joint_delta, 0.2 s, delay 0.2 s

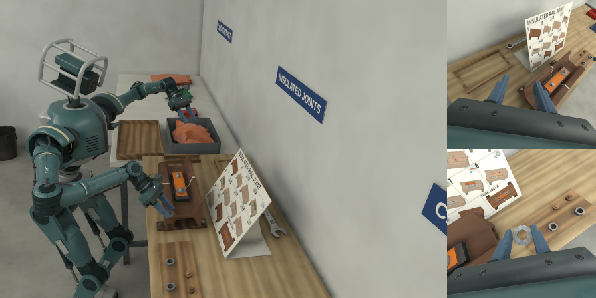R joints 85 60 -88 122 -135 70 70, 526 -230 165, 71 1 -71, 1 -100 0, 38. L joints 71 88 -44 125 -85 66 15, 440 309 320, 67 -32 -67, -43 -90 1, 50. Torso joints 396. Base. Camera 890 -1324 1018, -15 88 -45, 97 21 9

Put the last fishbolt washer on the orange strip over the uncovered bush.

R531486491542519527522490 L503497502498501505501500 T498 B500500500
